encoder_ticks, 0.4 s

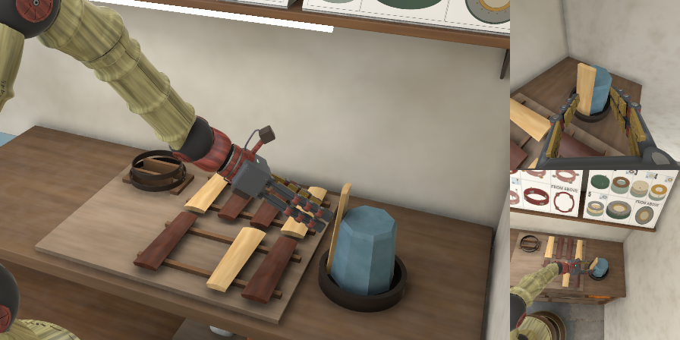R joints -2 3 25 116 -101 40 -54, 622 -149 188, 58 -61 -54, -65 -75 15, 66. Torso joints 95. Base. Camera -134 -713 839, 62 59 -52, 70 -72 1
2021,2078,2330,3371,894,2504,1438,66,95,0,0,2048

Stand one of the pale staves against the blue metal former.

2192,1988,2317,3389,765,2155,1335,66,95,0,0,2048
